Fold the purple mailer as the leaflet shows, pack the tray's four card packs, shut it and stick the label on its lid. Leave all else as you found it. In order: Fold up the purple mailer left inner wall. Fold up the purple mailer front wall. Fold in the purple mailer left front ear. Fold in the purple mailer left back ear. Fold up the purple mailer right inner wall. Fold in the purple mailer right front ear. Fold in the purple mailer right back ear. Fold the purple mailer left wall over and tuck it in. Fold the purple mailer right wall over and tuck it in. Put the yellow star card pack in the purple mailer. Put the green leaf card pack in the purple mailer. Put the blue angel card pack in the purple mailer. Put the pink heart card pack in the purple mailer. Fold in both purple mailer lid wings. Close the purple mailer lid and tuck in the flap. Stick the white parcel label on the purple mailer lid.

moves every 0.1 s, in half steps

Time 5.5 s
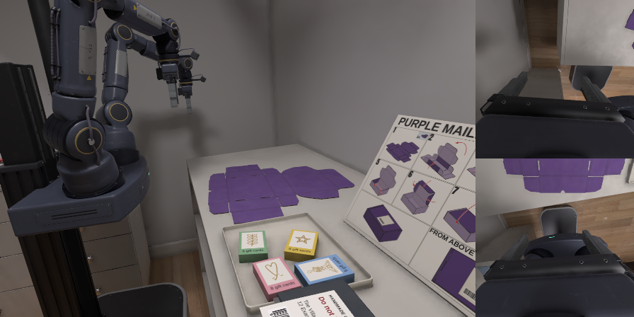C516 R448514496500600500517500401110e419440424 L439534614500600500517500401110e386446564

hold
hold
L498498498
hold
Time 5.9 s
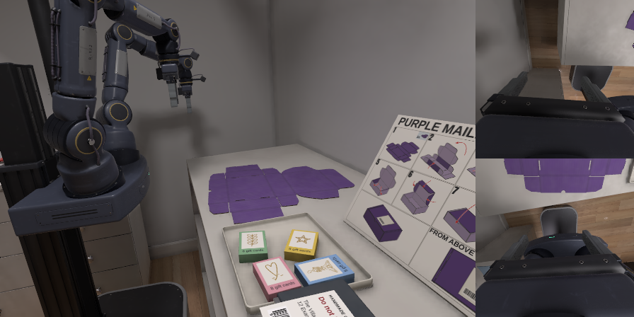C516 R448514496500600500517500401110e419440425 L439533614500600500517500401110e386446565

hold
hold
hold
R532532508508478494500 L530514460500502500490
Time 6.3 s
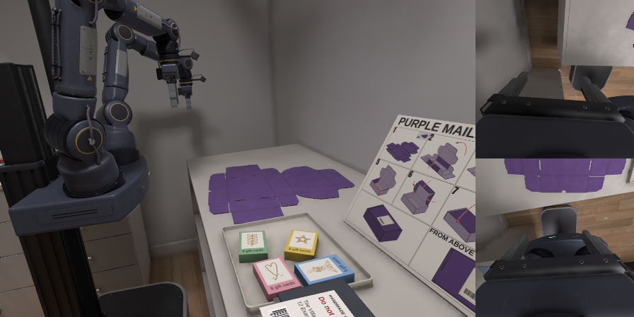C516 R448514497500600500517500401110e419440425 L439534615500600500517500401110e386446565

R568564518516458488500 L560532424
R582578522520450486500 L574540406498502500500
R580576522520448484500 L572538406498502500500
R578574522520448484500 L570538410498504500500
